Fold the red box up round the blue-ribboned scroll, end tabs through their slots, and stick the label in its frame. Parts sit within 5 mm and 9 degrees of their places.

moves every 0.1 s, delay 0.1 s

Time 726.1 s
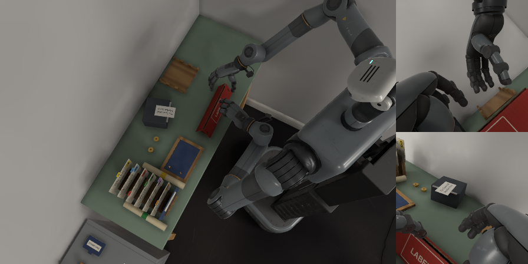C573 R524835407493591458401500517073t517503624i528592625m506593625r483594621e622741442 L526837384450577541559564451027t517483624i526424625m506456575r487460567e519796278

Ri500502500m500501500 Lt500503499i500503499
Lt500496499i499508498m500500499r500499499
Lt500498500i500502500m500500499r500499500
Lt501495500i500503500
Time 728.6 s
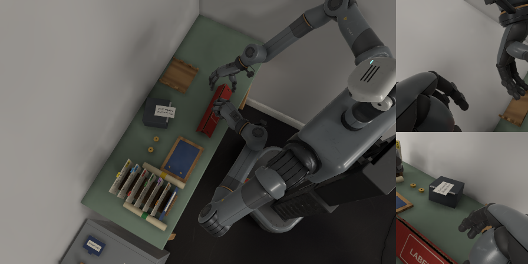C573 R524835407493591458401500517078t517500624i528594625m506594625r483594621e622741442 L515815375441574532534559426020t517479623i526428625m506456575r487460567e511778263

L485518508479516519500e502499496
L483518507478518521500e502498495
L481519506478519523500e502498494
L478519505477520524500e502498494
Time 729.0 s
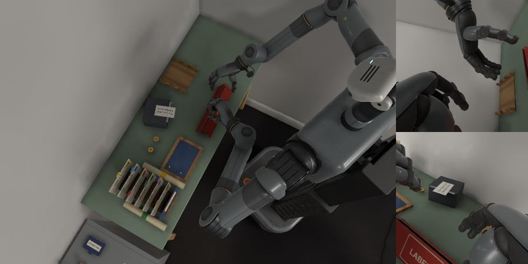C573 R524835407493591458401500517078t517500624i528594625m506594625r483594621e622741442 L509822377428564526501539408020t517479623i526428625m506456575r487460567e512778261

L476518504477521525500e503498494
L475517502477523526500e503498493
L474515501478524527500e503497493
L473514499480525527500e503497494
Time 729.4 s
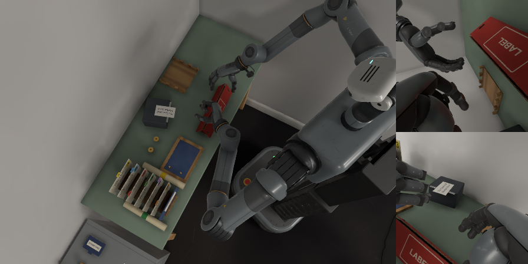C573 R524835407493591458401500517078t517500624i528594625m506594625r483594621e622741442 L497829379417544534462499408020t517479623i526428625m506456575r487460567e513778259

L473512498481525527500e503497494
L475511496483525527500e503498494
L477509495485525526500e503498494
L478508493486524524500e502498495
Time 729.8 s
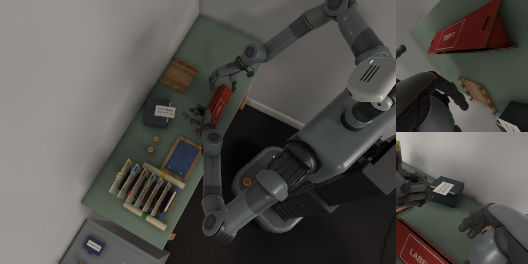C573 R524835407493591458401500517078t517500624i528594625m506594625r483594621e622741442 L485834379422519560440450438020t517479623i526428625m506456575r487460567e515777256

L480505492489524523500
L482503491491523521500
L485502490492521519500e501496496
L487502489494519517500e501496496
